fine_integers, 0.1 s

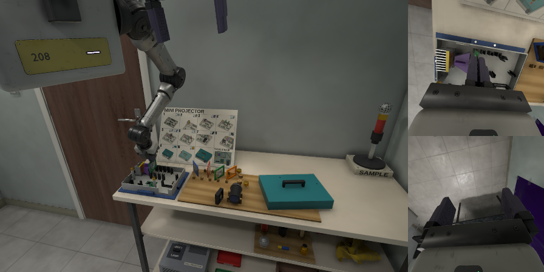R 437 51 651, 5 14 -99, 91 40 11, 94. L -89 327 107, -17 41 -89, 92 38 0, 2. Base. Camera 702 -264 640, -56 72 -41, 80 60 -4
43673,5060,65095,-16941,-25995,-2281,9400,-8890,32677,10720,-15177,-22767,-3622,222,0,0,0

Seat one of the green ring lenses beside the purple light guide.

43666,5059,65093,-16940,-25997,-2277,9400,-8883,32679,10135,-15176,-22766,-3618,35,-20,-9,1
